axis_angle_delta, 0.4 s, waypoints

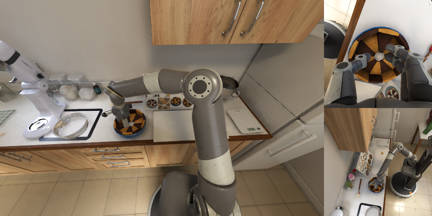R 399 503 94, 7 14 -99, 76 64 14, 38, tips 0 -32 176, 30 29 178, 0 30 178, -30 125 157. Base. Head 11 47. Camera 18 172 694, 67 13 -73, 18 -98 0

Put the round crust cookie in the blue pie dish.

position: 0.4 0.7 -0.1; rotation: 0.02 -0.04 1.00 39.1; thumb: 0.0 0.0 0.0; index: 0.0 0.0 0.0; middle: 0.0 0.0 0.0; ring: 0.0 0.1 0.0
base: 0.0 0.0 0.0
head: -0.1 0.0
